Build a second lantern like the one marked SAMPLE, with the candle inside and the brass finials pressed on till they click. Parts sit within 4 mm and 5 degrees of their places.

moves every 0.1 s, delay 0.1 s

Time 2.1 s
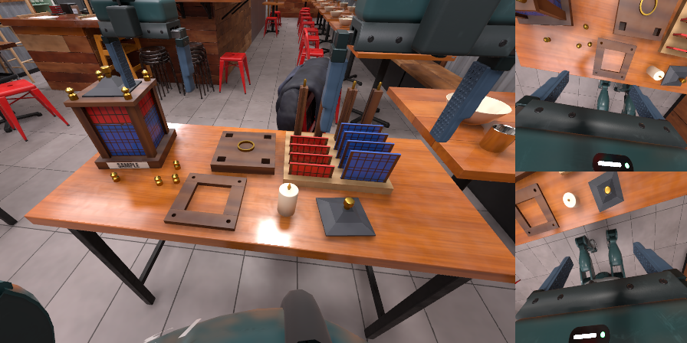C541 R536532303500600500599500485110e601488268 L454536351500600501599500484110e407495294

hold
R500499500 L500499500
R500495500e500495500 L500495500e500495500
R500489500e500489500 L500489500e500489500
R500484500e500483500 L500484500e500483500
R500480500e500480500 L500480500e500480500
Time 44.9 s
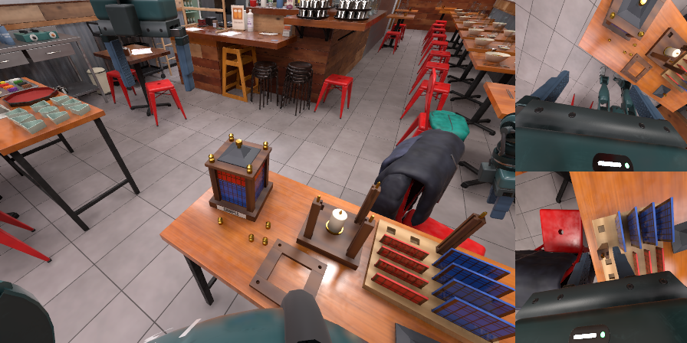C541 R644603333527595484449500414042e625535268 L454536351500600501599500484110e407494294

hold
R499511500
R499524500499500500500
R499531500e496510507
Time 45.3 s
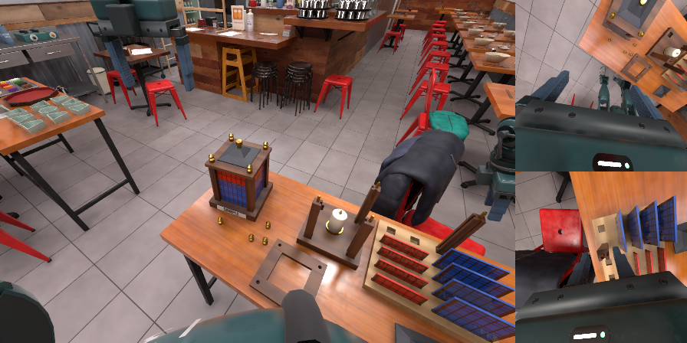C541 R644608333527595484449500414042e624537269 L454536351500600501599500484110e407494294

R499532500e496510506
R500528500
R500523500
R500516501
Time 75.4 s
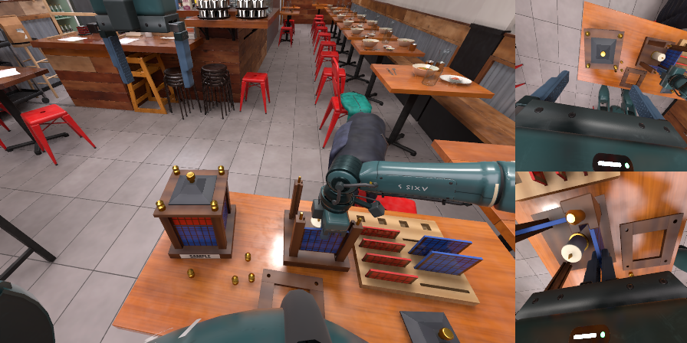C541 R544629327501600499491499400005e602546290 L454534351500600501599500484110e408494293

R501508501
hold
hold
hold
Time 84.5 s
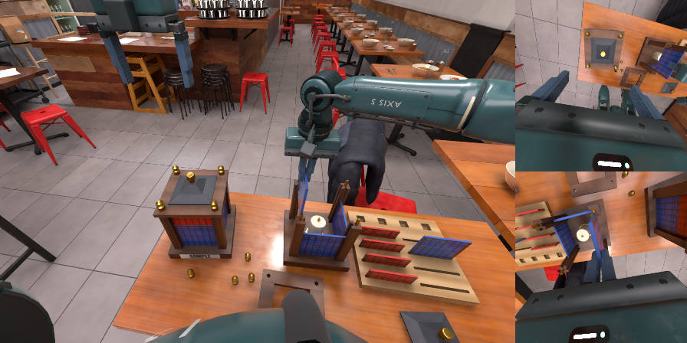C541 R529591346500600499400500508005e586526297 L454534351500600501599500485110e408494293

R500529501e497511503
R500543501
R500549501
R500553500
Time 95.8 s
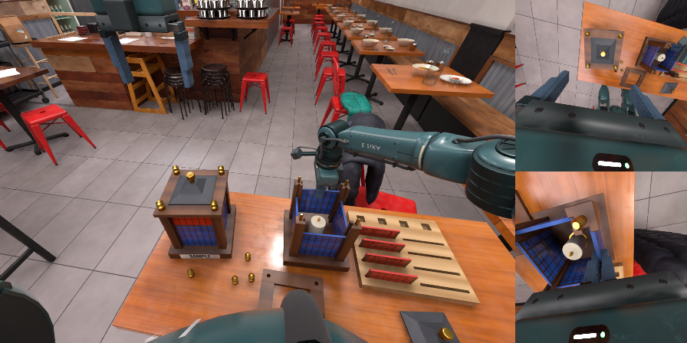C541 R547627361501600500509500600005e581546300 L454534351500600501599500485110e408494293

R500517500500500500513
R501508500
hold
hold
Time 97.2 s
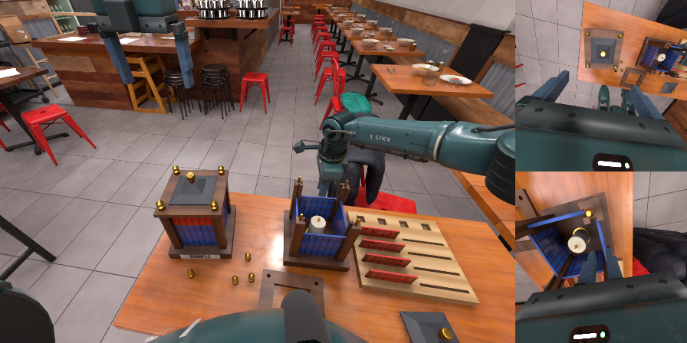C541 R549615357501600500509500600018e588537298 L454535351500600501599500485110e408494293

R520496471e534487482
R529507470
R536513473499501501500
R541516478
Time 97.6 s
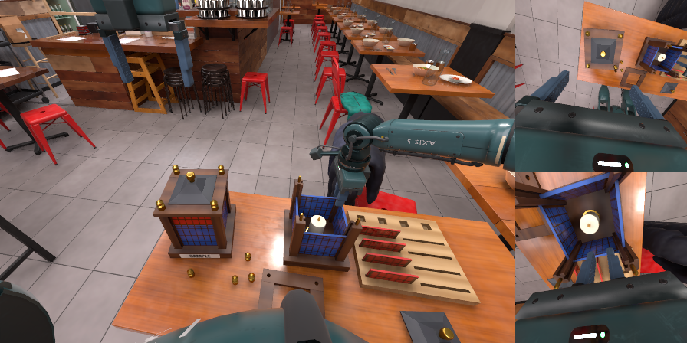C541 R560615345501600500510500599022e603533290 L454534351500600501599500484110e408494293

R544517482500501500500
R545518486500501500500
R542523489
R538530491500501500500
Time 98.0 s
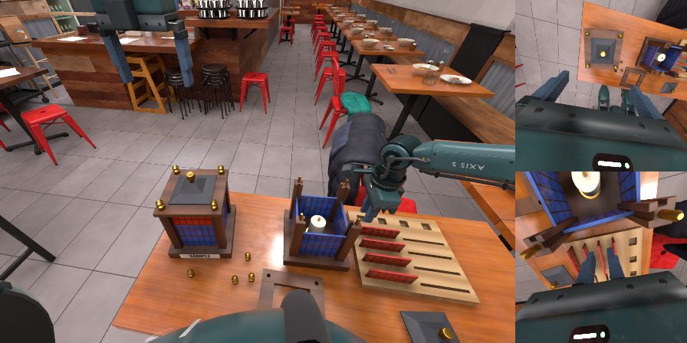C541 R579623339500600500511500599022e615537280 L454534351500600501599500484110e408494294

R533532491500502500500
R530530490
R523524491
R516517493
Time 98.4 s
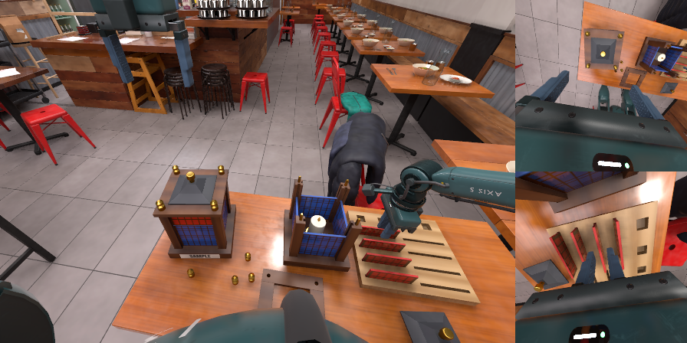C541 R592636335500600500513500599022e619543276 L454534351500600501599500485110e408494293

R508509496
hold
hold
hold
R499510500
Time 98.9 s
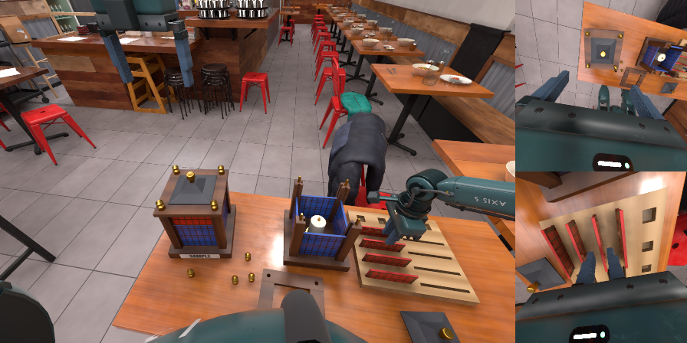C541 R594638334500600500513500599022e619544275 L454534351500600501599500485110e408494293

R499519500499501500500
R500522500
R500519501
R500515500e495506504
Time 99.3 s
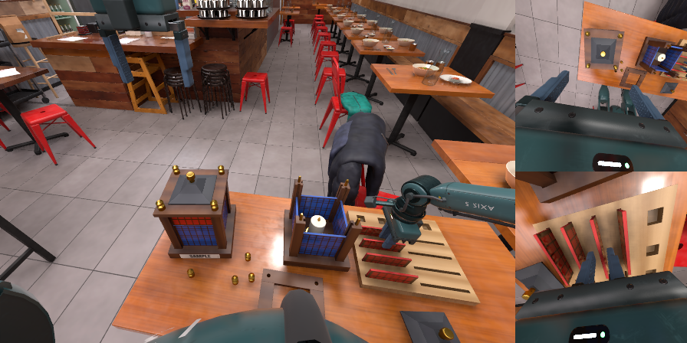C541 R594646334500600499514501599022e617549277 L454534351500600501599500485110e408494293

R500510500e496504504
R500505500e498501502
hold
hold
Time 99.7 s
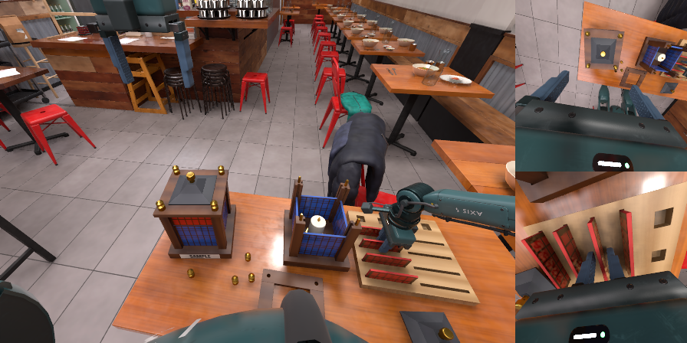C541 R594650334500600499514501599022e616550278 L454534351500600501599500485110e408494293

R500500500500500500478
hold
hold
hold
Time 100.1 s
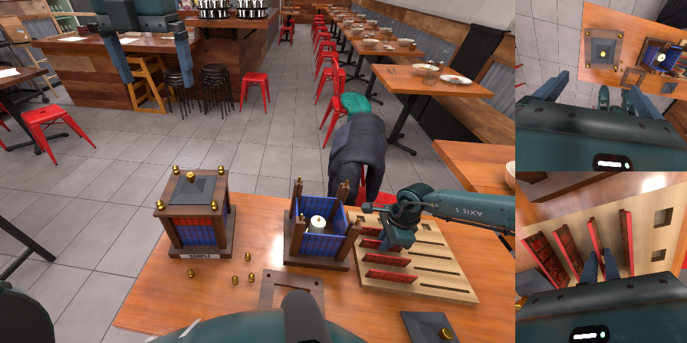C541 R594650334500600499514501599006e616550278 L454534351500600501599500485110e408494293

hold
hold
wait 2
R500484500
R498467501
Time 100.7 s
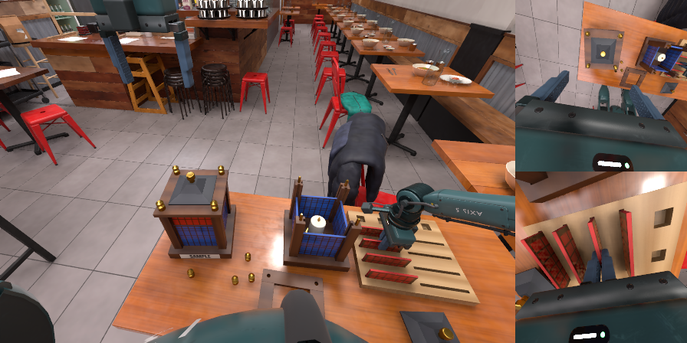C541 R594648334500600499514501599005e617548277 L454534351500600501599500485110e408494293

R492457505
R485455508500499501500
R480454511
R479455512
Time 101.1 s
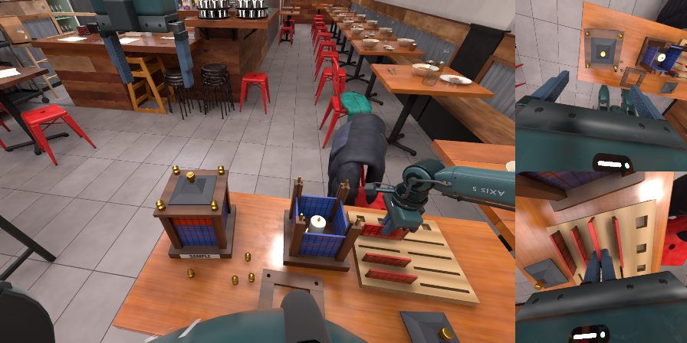C541 R589628337499600500513500599005e618539276 L454534351500600501599500485110e408494293

R477454514
R475455514500499500500
R471459517e483479515
R468463519500499499500
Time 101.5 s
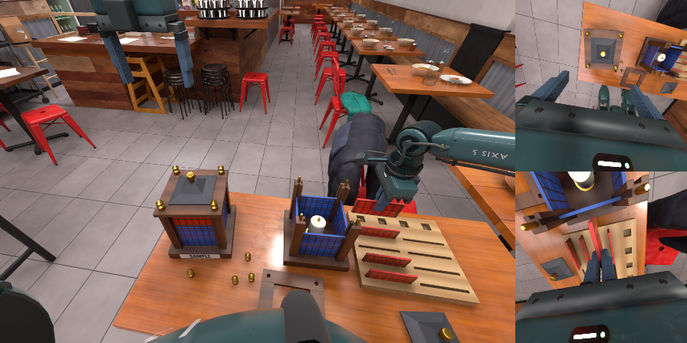C541 R577609343500600500512500599005e613531281 L454534351500600501599500485110e408494294

R467464520500499499500
R466464520500499500500
R467467519500499500500
R468472519500498500500
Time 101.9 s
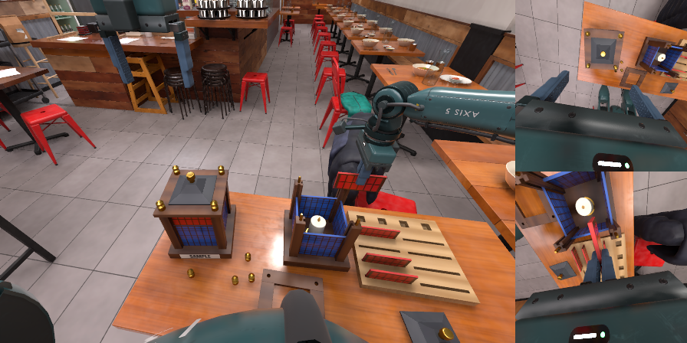C541 R563594352501600500511500599005e602524289 L454534351500600501599500485110e408494294

R468486519
R469499519
R474508515501499500500
R480510512
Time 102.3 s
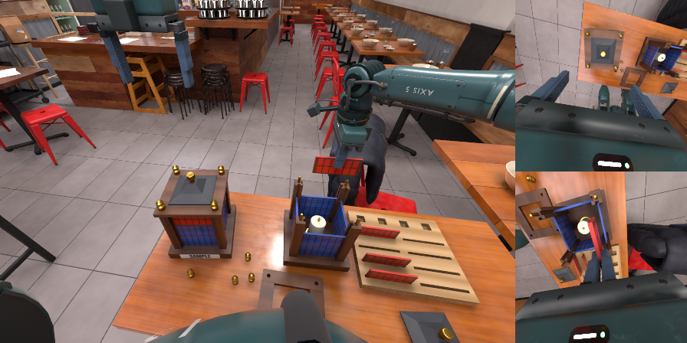C541 R550591359501600500509500600005e589525296 L454534351500600501599500485110e408494293

R490506507
R497502502
hold
hold
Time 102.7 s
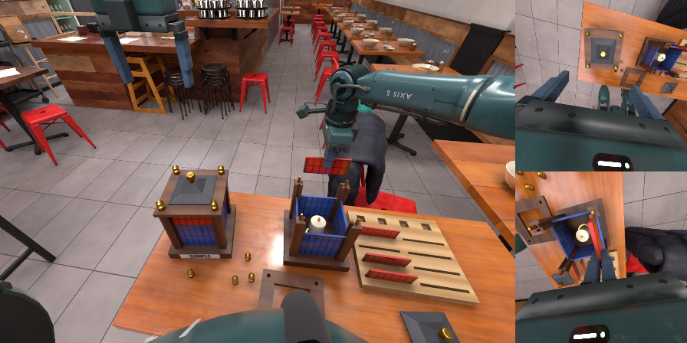C541 R547593361501600500509499600005e586526298 L454534351500600501599500484110e408494293

R501509499
R501519499499500499500
R501523499
R500520500
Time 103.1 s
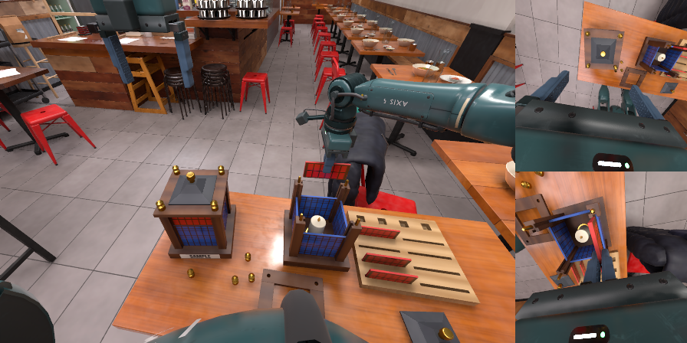C541 R547599361501600499509500600005e585529298 L454534351500600501599500485110e408494293

R501515501
R501511500
R500506500
R500502500
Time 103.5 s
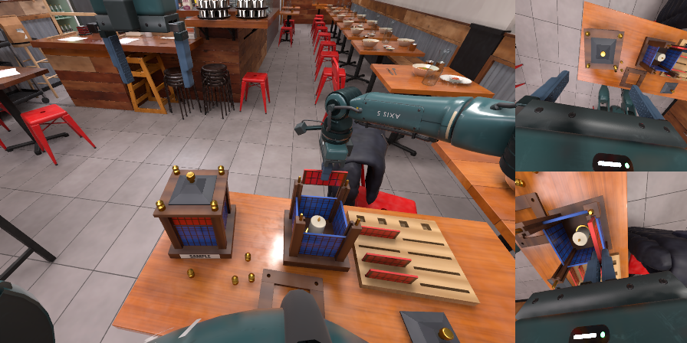C541 R547604361501600500509500600005e585532298 L454534351500600501599500485110e408494293

hold
hold
R500510500
R500521500
R500526500
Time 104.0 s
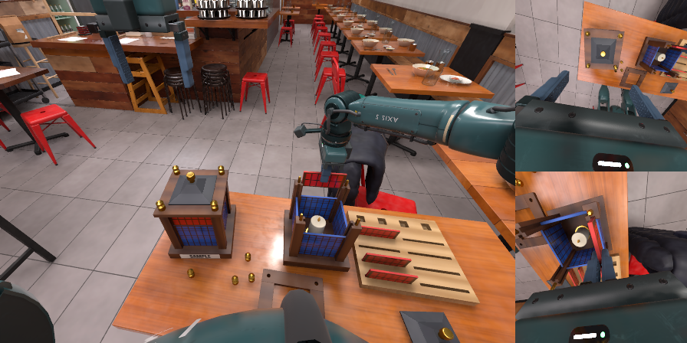C541 R547609361501600499509501600005e585535299 L454534351500600501599500485110e408494294

R500524501
R500519500
R500512500501500500513
R500506500
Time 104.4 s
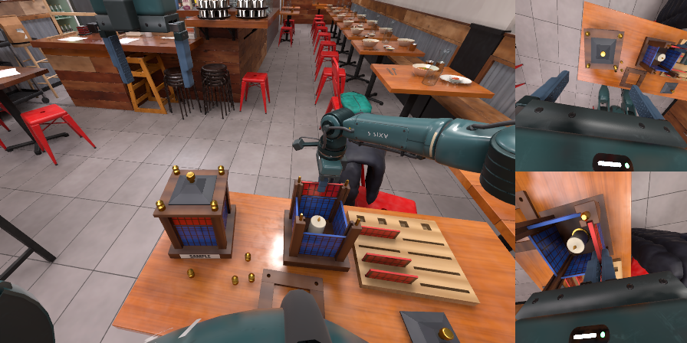C541 R547617361501600500509500600005e584539299 L454534351500600501599500485110e408494293

hold
hold
R500500500
hold
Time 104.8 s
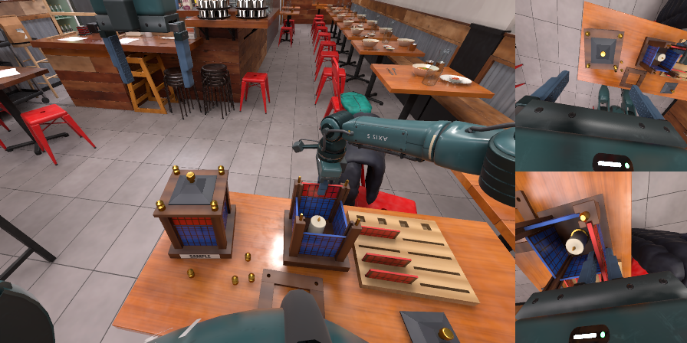C541 R548618361501600500509500600018e584539299 L454534351500600501599500485110e408494293

hold
R500483500
R501466499
R504458496
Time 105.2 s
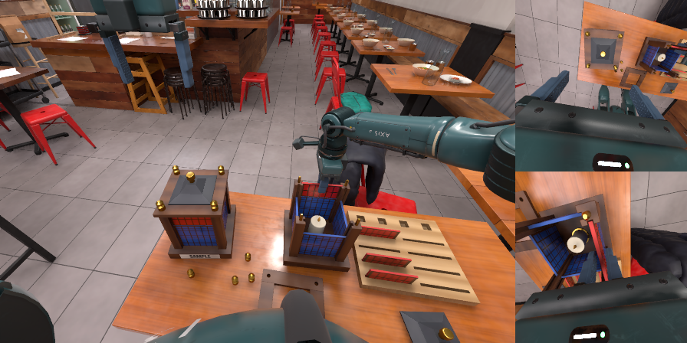C541 R548611361501600500509499600018e585535299 L454534351500600501599500485110e408494293

R508462492
R517473486
R525487478499501500504
R531503473
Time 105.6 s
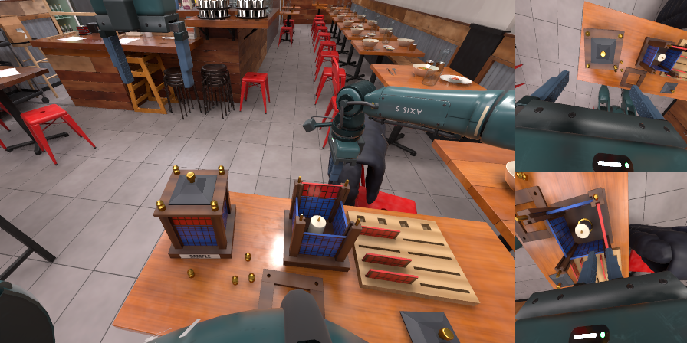C541 R555599355501600500509500600018e595528294 L454534351500600501599500485110e408494293

R535516471500501501500e536500478
R534528471e533506478
R531535473499501500500e528511479
R530538473499501500500e524515481
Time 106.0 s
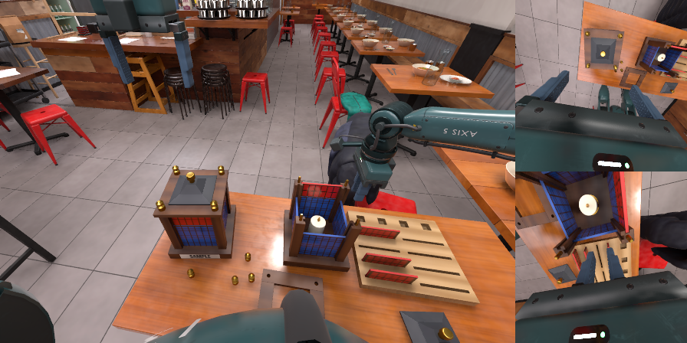C541 R569610342501600500511500599022e610530284 L454534351500600501599500484110e408494294

R530538474500501500500e522515481
R531538474500501500500e521514479
R531538474500501500500e518515481
R529537475e516514481
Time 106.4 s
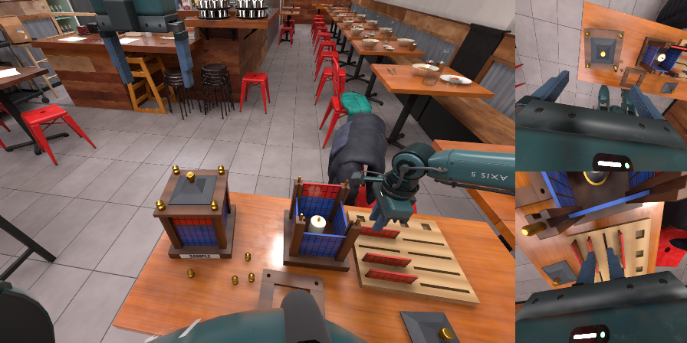C541 R583626331500600500512500599022e619536275 L454534351500600501599500484110e408494293

R526533477500501500500
R521527481
R515519487
R509510493
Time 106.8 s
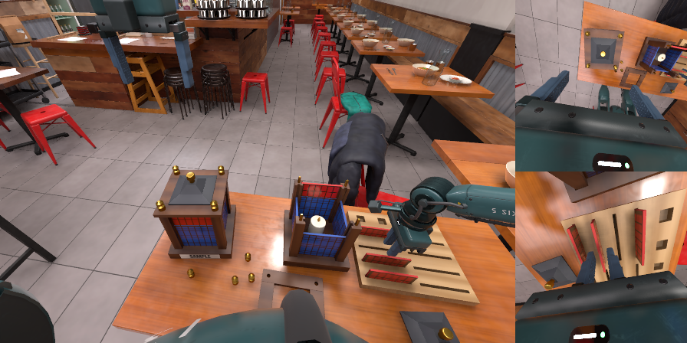C541 R592638323500600500513500599022e624541269 L454534351500600501599500485110e408494294

R503503498
hold
hold
R500510501500501500500
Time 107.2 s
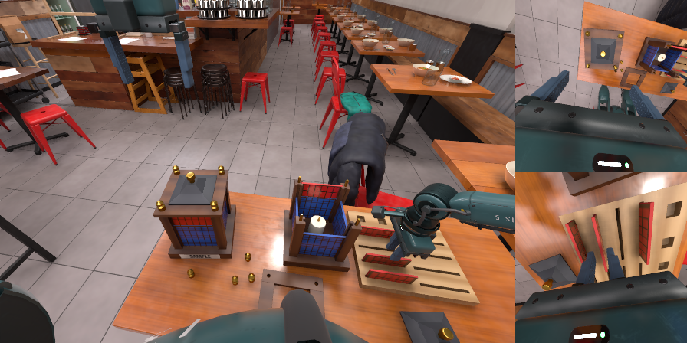C541 R593639322500600500513500599022e624541269 L454534351500600501599500485110e408494293

R500519501
R499522500
R500519500500500501500
R500515500
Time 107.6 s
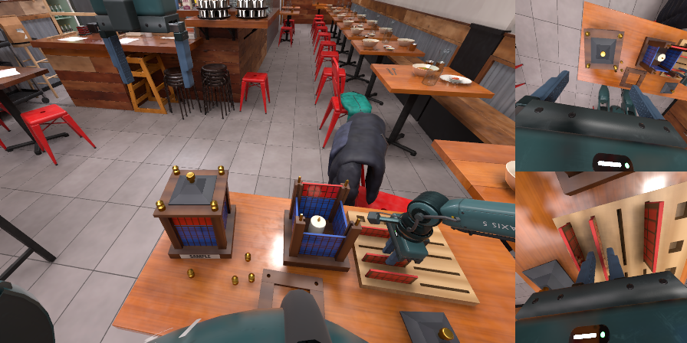C541 R592647322499600499514501599022e622546271 L454534351500600501599500485110e408494293

R500510501
hold
R500501500
R500500500500500500478
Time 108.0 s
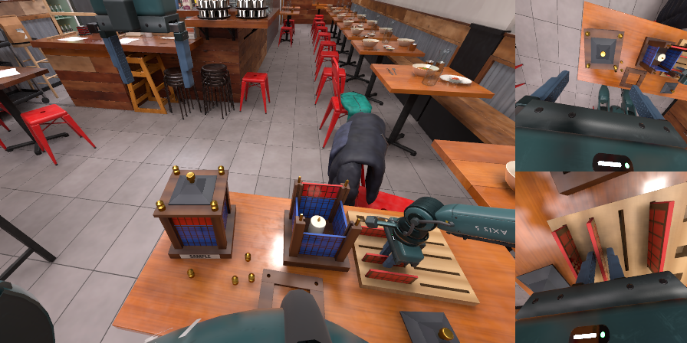C541 R592650323499600500514500599022e622548272 L454534351500600501599500484110e408494293

hold
hold
hold
hold
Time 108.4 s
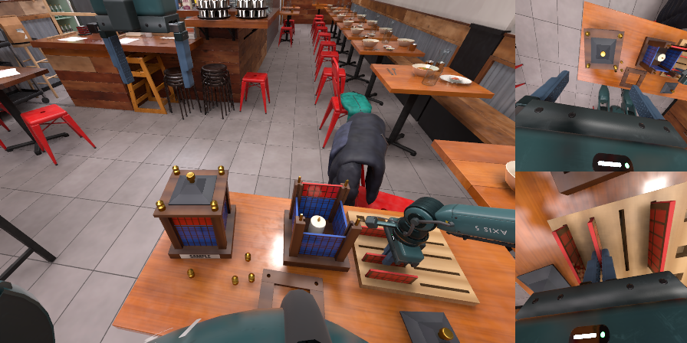C541 R592650322499600499514501599005e621548272 L454534351500600501599500485110e408494294

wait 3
R500483500
R499467502
R494458507e504476497
R488456512e499479504
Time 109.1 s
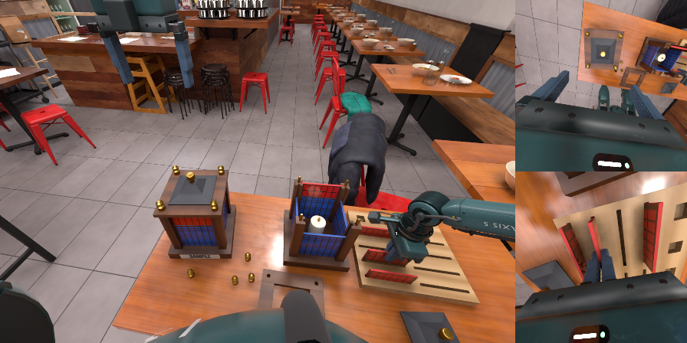C541 R592641323499600500514500599005e623541270 L454534351500600501599500485110e408494294

R484454517e495480507
R481454518499499500500
R478455518
R476456518500499500500
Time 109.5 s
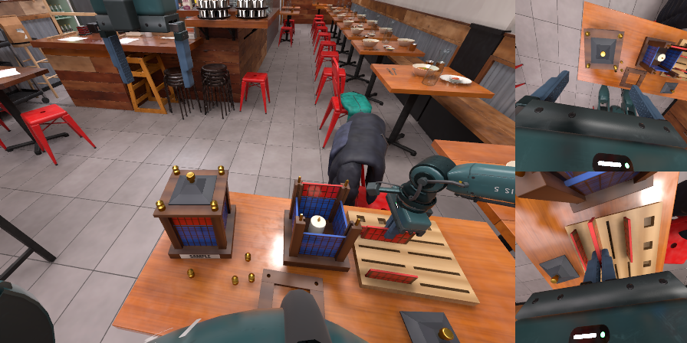C541 R585621330499600499513501599005e620533274 L454534351500600501599500484110e408494294

R471459517500499499500
R465463515500499499500
R461465509500498500500
R460465502
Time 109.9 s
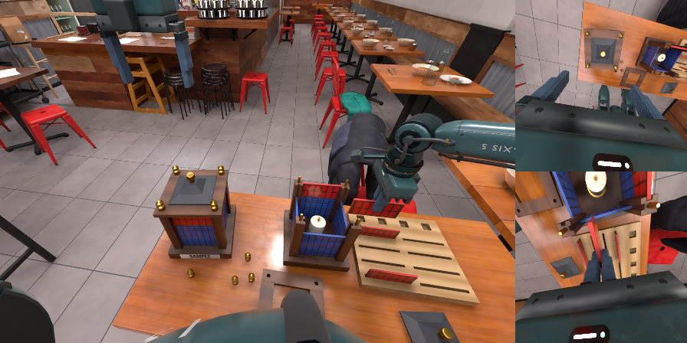C541 R571603337501600500512500599005e613526280 L454534351500600501599500485110e408494293

R462467495500499500500
R464472490500499500500e486481507
R466485486500499500500
R468499483500499500500
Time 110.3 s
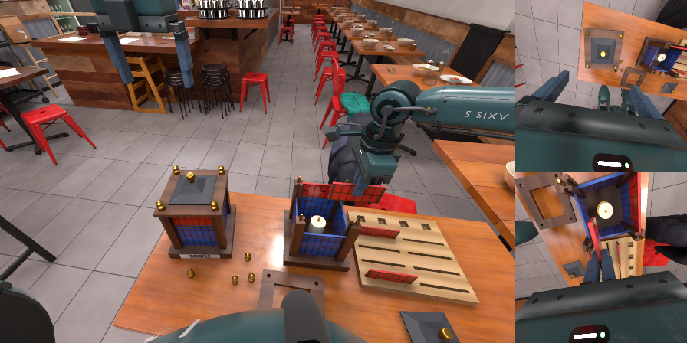C541 R555590334501600500510500600005e607519284 L454534351500600501599500484110e408494294

R474507484500499500500
R481509487
R490507492
hold
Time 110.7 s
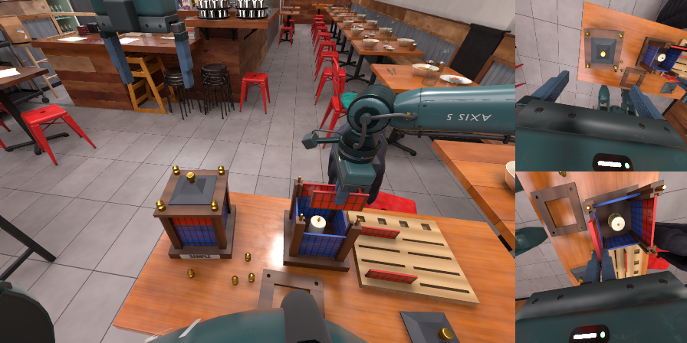C541 R544593328501600500509500600005e604519286 L454534351500600501599500485110e408494294

R500500500
hold
R500501500
R500510500
R499519500
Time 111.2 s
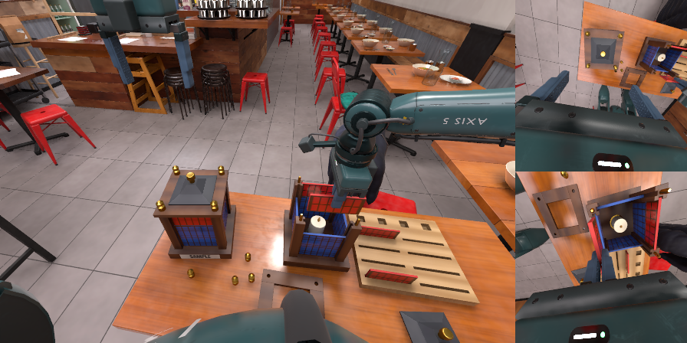C541 R544594328501600500509500600005e604520287 L454534351500600501599500485110e408494294

R499521501500500501500
R500520501
R501516500
R500511500
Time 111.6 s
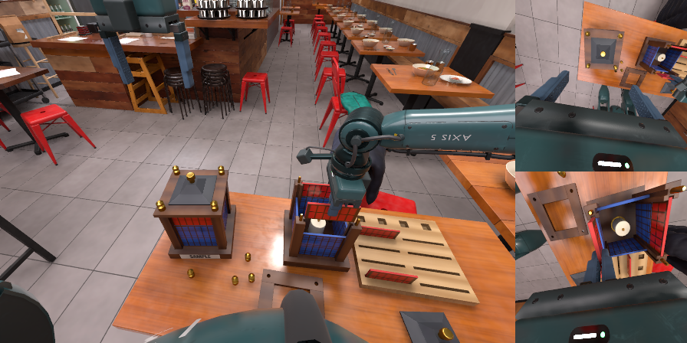C541 R544603328500600500509500600005e604524288 L454534351500600501599500485110e408494293

R500506500
hold
hold
hold
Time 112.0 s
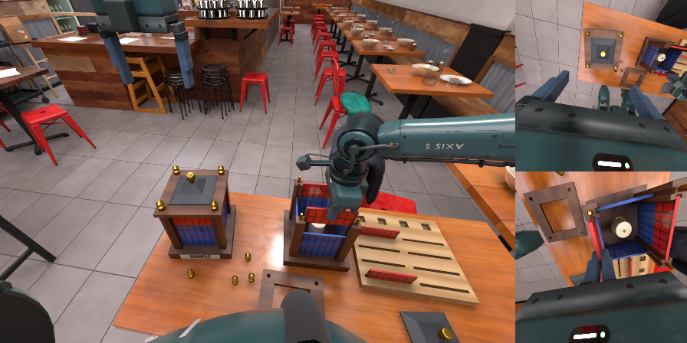C541 R544605328500600500509500600005e603525288 L454534351500600501599500485110e408494293

R500510500
R500521500
R500526500
R500524501
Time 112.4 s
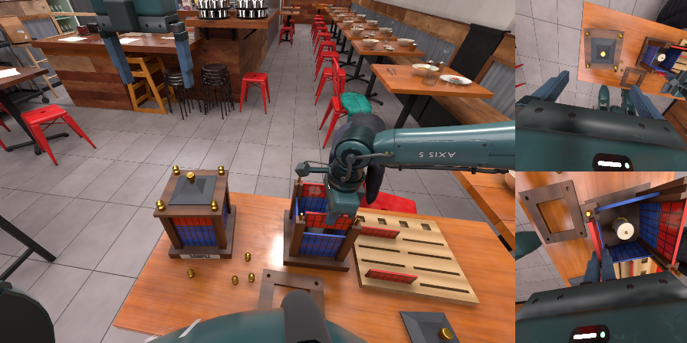C541 R544612327500600500508500600005e603529289 L454534351500600501599500485110e408494293

R500518500
R500512500500500500513
R500506500
hold
